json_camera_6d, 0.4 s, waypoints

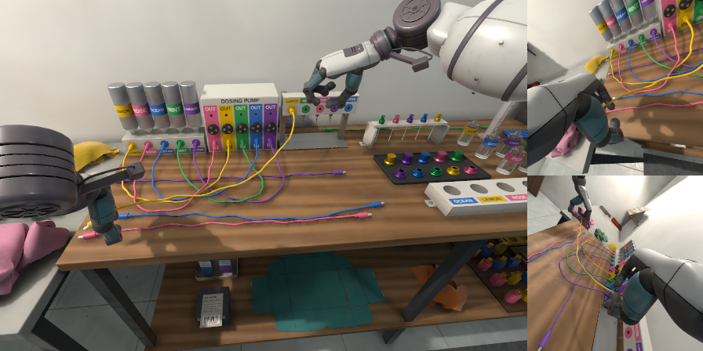R 152 -185 636, -23 59 77, -97 -17 -16, 5, tips 24 40 133, 27 76 135, 9 54 93. L -301 104 486, 0 78 62, 54 52 -66, 10, tips 24 -37 134, 26 -82 135, 9 -54 92. Base. Head -5 38. Camera 1250, 0 -79 -62
{"right": {"position": [0.152, -0.185, 0.636], "rotation": [-0.036, 0.787, -0.615, -0.973, -0.168, -0.158], "gripper": 0.005, "thumb": [0.024, 0.040, 0.133], "index": [0.027, 0.076, 0.135], "middle": [0.009, 0.054, 0.093]}, "left": {"position": [-0.301, 0.104, 0.486], "rotation": [0.840, -0.336, 0.426, 0.543, 0.521, -0.659], "gripper": 0.010, "thumb": [0.024, -0.037, 0.134], "index": [0.026, -0.082, 0.135], "middle": [0.009, -0.054, 0.092]}, "base": [0.000, 0.000, 0.000], "head": [-0.080, 0.666]}

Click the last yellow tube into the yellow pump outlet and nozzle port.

{"right": {"position": [0.153, -0.185, 0.638], "rotation": [-0.037, 0.787, -0.616, -0.973, -0.169, -0.157], "gripper": 0.005, "thumb": [0.024, 0.041, 0.133], "index": [0.027, 0.076, 0.135], "middle": [0.009, 0.054, 0.093]}, "left": {"position": [-0.300, 0.104, 0.487], "rotation": [0.840, -0.336, 0.426, 0.543, 0.521, -0.659], "gripper": 0.006, "thumb": [0.024, -0.039, 0.134], "index": [0.026, -0.077, 0.135], "middle": [0.008, -0.054, 0.092]}, "base": [0.000, 0.000, 0.000], "head": [-0.079, 0.666]}
